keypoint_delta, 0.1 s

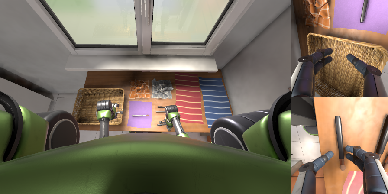R 192 991 126, 0 100 0, -10 0 99, 29, tips 0 -24 145, 12 23 146, -12 23 146. L -236 867 224, 4 89 45, 1 45 -89, 36, tips 0 27 146, 12 -26 146, -12 -26 146. Base. Head 0 69. Camera 1027, 0 93 36, 100 0 0

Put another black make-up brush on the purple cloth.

R500501501500500496500500505t500500500i500500500m500500500 L500500500500502496500498504t500500500i500500500m500500500 B500500500
